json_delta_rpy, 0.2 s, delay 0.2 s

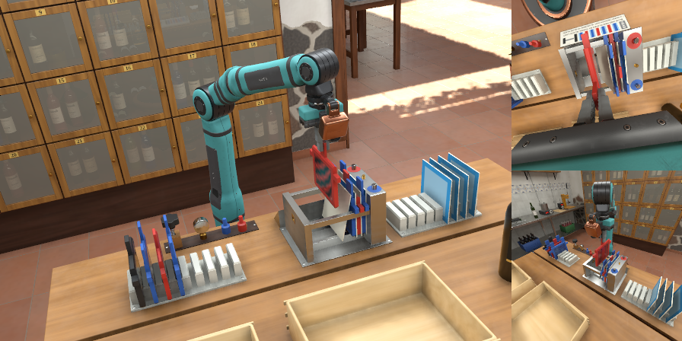R 492 310 1208, 0 0 -100, -20 98 0, 8. Base. Camera 1771 101 1829, -89 1 -46, 7 99 -12

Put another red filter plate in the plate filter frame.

{"arm": {"position": {"x": -0.3, "y": -0.2, "z": -35.5}, "grip": 0.00}}
